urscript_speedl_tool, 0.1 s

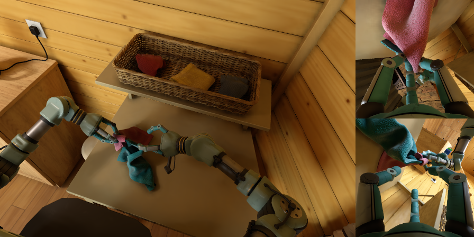R -63 698 422, -79 51 35, -45 -86 23, 65, tips 0 -40 146, 35 20 146, -35 20 146. L -195 743 466, 82 54 -18, 27 -10 96, 5, tips 0 6 147, 11 -8 147, 3 -12 143. Base. Camera 874, 6 79 61, 100 -7 0

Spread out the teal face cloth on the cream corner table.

speedl(in_tool([0.009, 0.020, 0.013, 0.15, -0.10, 0.52]), a=5) # right
rq_move(139) # right
set_thumb([0.000, 0.000, 0.000]) # right
set_index([0.000, 0.000, 0.000]) # right
set_middle([0.000, 0.000, 0.000]) # right
speedl(in_tool([0.000, 0.000, 0.000, 0.00, 0.00, 0.00]), a=5) # left
rq_move(166) # left
set_thumb([0.000, 0.000, 0.000]) # left
set_index([0.000, 0.000, 0.000]) # left
set_middle([0.000, 0.000, 0.000]) # left
set_base([0.000, 0.000, 0.00])
